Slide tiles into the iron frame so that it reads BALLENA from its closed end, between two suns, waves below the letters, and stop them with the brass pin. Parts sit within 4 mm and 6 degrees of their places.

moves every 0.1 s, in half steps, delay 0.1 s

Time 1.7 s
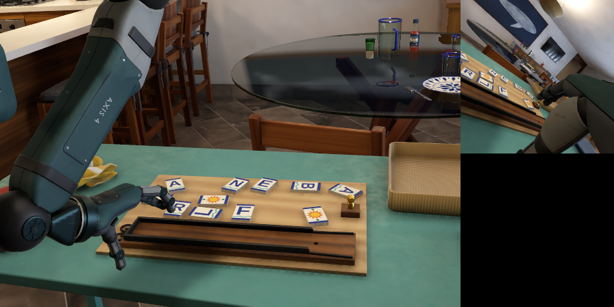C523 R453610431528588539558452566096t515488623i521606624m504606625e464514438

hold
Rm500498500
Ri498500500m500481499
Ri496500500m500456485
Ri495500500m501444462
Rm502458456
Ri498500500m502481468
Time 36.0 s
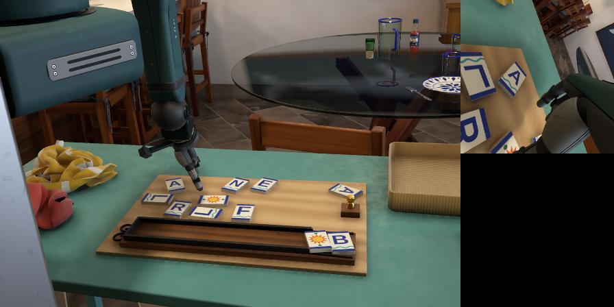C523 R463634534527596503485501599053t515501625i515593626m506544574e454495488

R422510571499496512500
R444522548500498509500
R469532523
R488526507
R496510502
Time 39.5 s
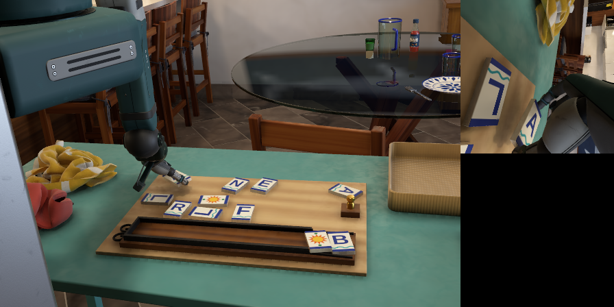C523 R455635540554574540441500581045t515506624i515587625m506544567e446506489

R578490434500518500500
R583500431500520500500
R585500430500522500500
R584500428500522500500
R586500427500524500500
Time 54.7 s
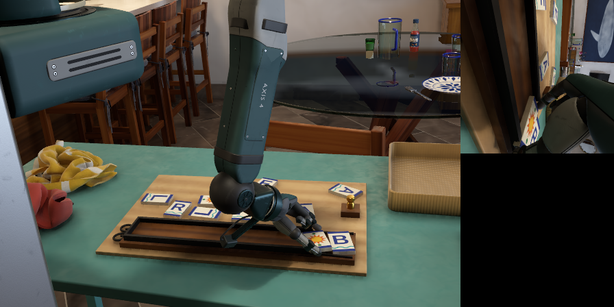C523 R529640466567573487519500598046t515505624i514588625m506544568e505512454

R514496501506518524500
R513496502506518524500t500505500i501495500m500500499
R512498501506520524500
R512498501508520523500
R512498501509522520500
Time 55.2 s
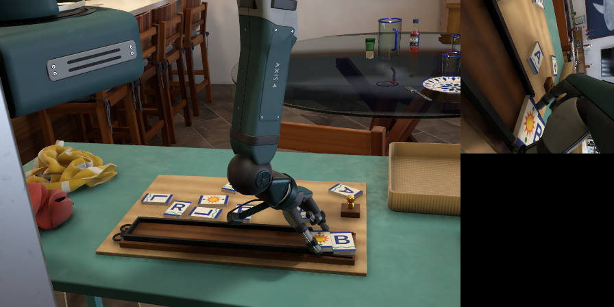C523 R531640466547586482536500593045t515506624i515587625m506544567e507505453

R513498500508520519500
R511500499507518517500
R507500501505512509500
R504500500502504504500
hold
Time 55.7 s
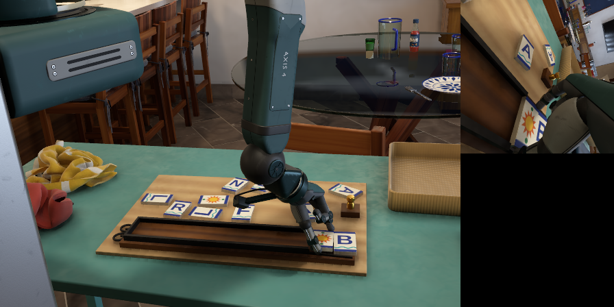C523 R532640466535592482548499588046t514505624i515587625m506544567e508502452

hold
Rt502504500i500498500
Rt501501500i500499500
Rt500499500i500501500
R502502499t500497500i500503500
Rt500495500i500506500
Rt500493500i500510500m500500503
Rt501496500i500506500m500500505
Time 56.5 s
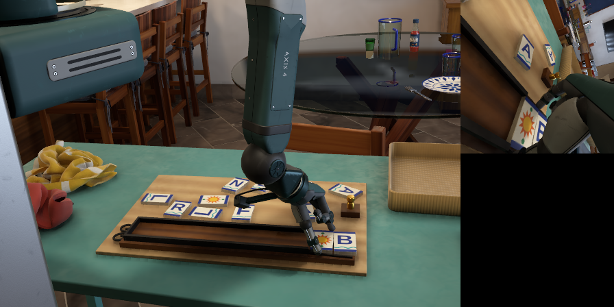C523 R532640466535592482547500588052t514501624i515591625m506544567e508502452

Rt501499500m500500506
R500498500t501502500i500498500m500500505
R502486499t500506501i500494501m500500501
R504476498499498498500t500506500i500494500m500500501
R512480496496494493500t500505501i500496501
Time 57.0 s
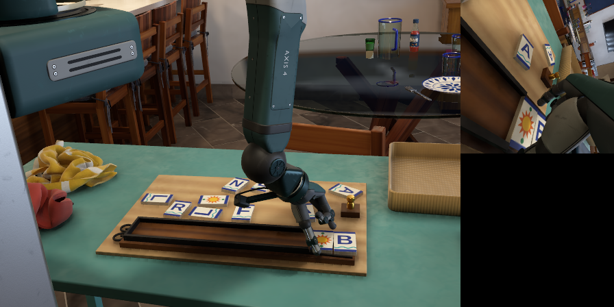C523 R533638466535592481547500588053t515501624i515592626m506544573e509500452

R521492493493490488500t500503500i500497500
R529500491492488484500t500501500i500499500
R531504490491486480500t500503500i500496500m500500499
R531504490491486478500m500500501
R531504490492486477500t500509500i500496500
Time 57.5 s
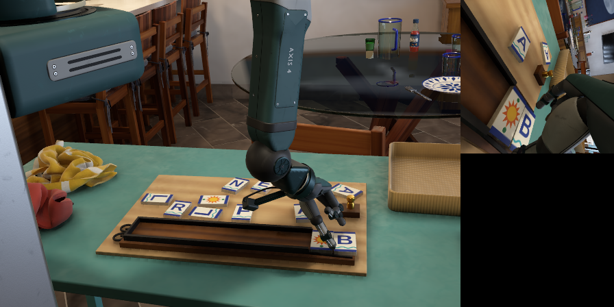C523 R540637464551583480537500593044t515506625i515587626m506543574e510502450

R531506490491488475500t500503500m500500501
R531506490490488473500t500507500i500492500
R527506490491490475500t500500499i500497500m500500499
R523504492493492479500t500503500i500497500m500500497
R513502495497496486500t500503500i500497500m500500499
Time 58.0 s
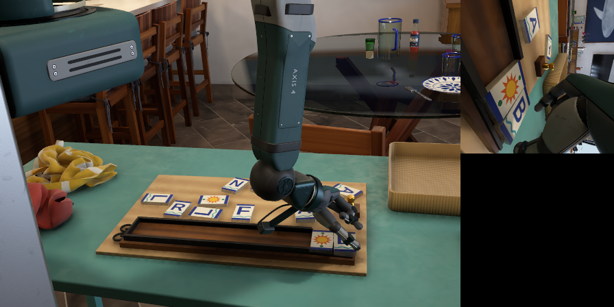C523 R548637462568570480528500596035t515512624i515581626m506543574e511510446

R504502498499498494500t500504500m500500501
Rt500502500m500500501
Rt500505499i500495499m500500498
R499502498t500501500i500499500m500500501
R496510500m500500501
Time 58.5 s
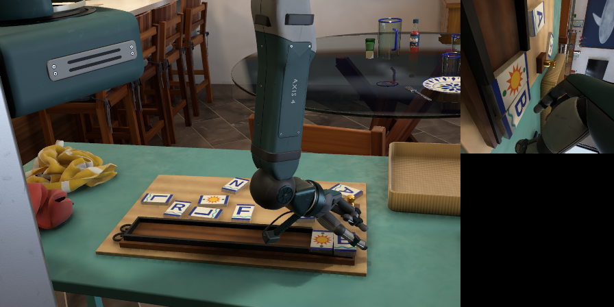C523 R549638462572567480527500596028t515517624i515576625m506544573e510511446

R491518500i500502500
R486516503498498501500
R481506503
R478500505501498502500
R474500507502498504500
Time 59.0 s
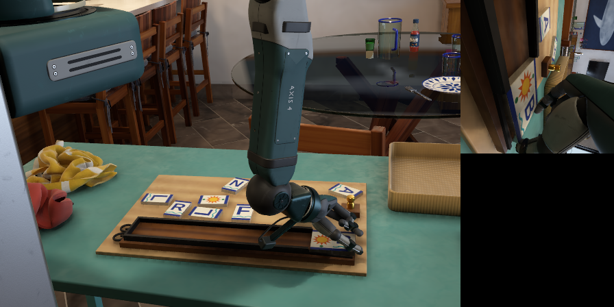C523 R546640462572567481525500597029t515516624i515577625m506543574e509514447

R472500508501498506500
R470500507502498508500t501500500
R470500507502500508500
R474498507502500508500
R484500504
